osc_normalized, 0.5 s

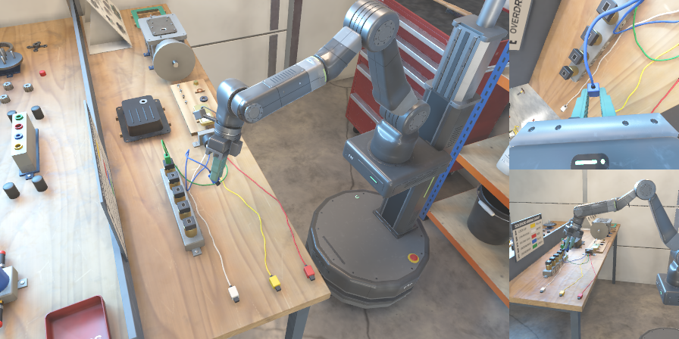R 735 -3 159, 35 16 -92, -71 -59 -37, 19. Base. Camera 993 684 932, -33 -61 -72, -88 47 1

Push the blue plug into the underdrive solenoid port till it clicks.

[0.157, -0.308, 0.028, -0.370, -0.247, 0.346, 1.00, 0.000, 0.000, 0.000]
